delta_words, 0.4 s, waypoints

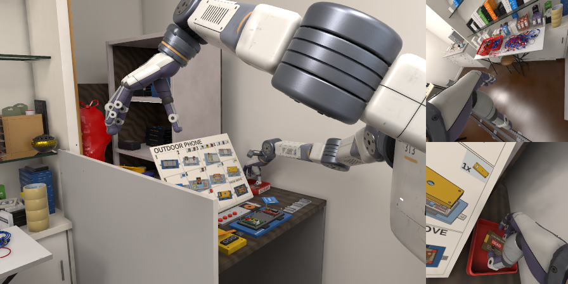R 170 463 1446, -7 100 5, -50 -8 86, 37, tips 15 11 116, 16 83 117, 7 43 70, -10 41 60, -21 40 55. L -128 86 623, 0 100 0, 100 0 1, 96, tips 15 12 123, 21 -106 124, 4 -106 125, -13 -107 122, -28 -104 102. Base. Camera 1311, 0 18 98, 100 1 0

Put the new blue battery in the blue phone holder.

R right 67 up 21 near 99 tipnear 1 ccw 27 tipright 2 open 1t500499500i500500500m500500504r500499505l500500504 L right 0 B500500500
